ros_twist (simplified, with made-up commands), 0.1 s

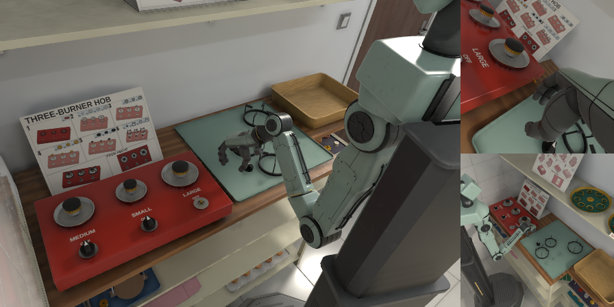R 456 188 97, 0 4 -100, 69 72 3, 50, tips 19 22 148, 30 91 150, 8 91 150, -13 49 80. Base. Camera -385 467 909, 72 -23 -65, -22 -97 9

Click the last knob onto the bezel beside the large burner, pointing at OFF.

twist: {linear: {x: 0.126, y: -0.172, z: -0.052}, angular: {x: -0.01, y: -0.06, z: -0.65}}
gripper: {position: 0.050}
thumb: {thumb_x: 0.000, thumb_y: 0.000, thumb_z: 0.000}
index: {index_x: 0.000, index_y: 0.000, index_z: 0.000}
middle: {middle_x: 0.000, middle_y: 0.000, middle_z: 0.000}
ring: {ring_x: 0.000, ring_y: 0.000, ring_z: 0.000}
cmd_vel: {linear: {x: 0.000, y: 0.000}, angular: {z: 0.00}}
